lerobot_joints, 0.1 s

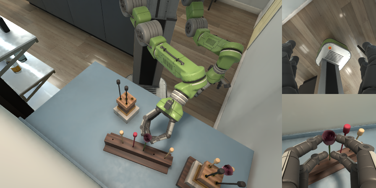R joints -31 41 19 41 96 93 -48, 751 -30 1043, 68 -53 -50, -62 -79 -1, 23, tips 18 -19 147, 18 20 147, -18 10 144, -18 -10 144. L joints 15 -32 72 71 121 147 -138, 415 285 906, 0 -1 -100, 44 -90 0, 126, tips 18 74 147, 18 -74 147, -18 -74 147, -18 74 147. Torso joints 738. Base. Camera 944 -91 1580, -56 3 -83, -5 100 7
{"right_j1.pos": -31.1, "right_j2.pos": 40.9, "right_j3.pos": 19.4, "right_j4.pos": 41.2, "right_j5.pos": 96.5, "right_j6.pos": 93.2, "right_j7.pos": -48.3, "right_grip.pos": 18, "right_thumb_x.pos": 18.4, "right_thumb_y.pos": -18.5, "right_thumb_z.pos": 146.8, "right_index_x.pos": 18.4, "right_index_y.pos": 20.3, "right_index_z.pos": 147.1, "right_middle_x.pos": -18.4, "right_middle_y.pos": 9.6, "right_middle_z.pos": 143.8, "right_ring_x.pos": -18.4, "right_ring_y.pos": -9.9, "right_ring_z.pos": 143.9, "left_j1.pos": 14.7, "left_j2.pos": -31.8, "left_j3.pos": 72.4, "left_j4.pos": 71.5, "left_j5.pos": 121.0, "left_j6.pos": 146.8, "left_j7.pos": -137.6, "left_grip.pos": 100, "left_thumb_x.pos": 18.4, "left_thumb_y.pos": 74.0, "left_thumb_z.pos": 146.6, "left_index_x.pos": 18.4, "left_index_y.pos": -74.1, "left_index_z.pos": 146.5, "left_middle_x.pos": -18.4, "left_middle_y.pos": -74.1, "left_middle_z.pos": 146.5, "left_ring_x.pos": -18.4, "left_ring_y.pos": 74.1, "left_ring_z.pos": 146.5, "t1.pos": 738.1, "forward.pos": 0.0, "left.pos": 0.0, "turn_left.pos": 0.0}

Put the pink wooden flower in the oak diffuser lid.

{"right_j1.pos": -31.1, "right_j2.pos": 40.9, "right_j3.pos": 19.9, "right_j4.pos": 41.3, "right_j5.pos": 96.4, "right_j6.pos": 93.7, "right_j7.pos": -49.1, "right_grip.pos": 6, "right_thumb_x.pos": 18.4, "right_thumb_y.pos": -11.4, "right_thumb_z.pos": 144.6, "right_index_x.pos": 18.4, "right_index_y.pos": 9.4, "right_index_z.pos": 143.7, "right_middle_x.pos": -18.4, "right_middle_y.pos": 9.3, "right_middle_z.pos": 143.7, "right_ring_x.pos": -18.4, "right_ring_y.pos": -9.8, "right_ring_z.pos": 143.5, "left_j1.pos": 14.7, "left_j2.pos": -31.8, "left_j3.pos": 72.4, "left_j4.pos": 71.5, "left_j5.pos": 121.0, "left_j6.pos": 146.8, "left_j7.pos": -137.6, "left_grip.pos": 100, "left_thumb_x.pos": 18.4, "left_thumb_y.pos": 74.0, "left_thumb_z.pos": 146.6, "left_index_x.pos": 18.4, "left_index_y.pos": -74.1, "left_index_z.pos": 146.5, "left_middle_x.pos": -18.4, "left_middle_y.pos": -74.1, "left_middle_z.pos": 146.5, "left_ring_x.pos": -18.4, "left_ring_y.pos": 74.1, "left_ring_z.pos": 146.5, "t1.pos": 738.2, "forward.pos": -0.1, "left.pos": 0.1, "turn_left.pos": 0.0}
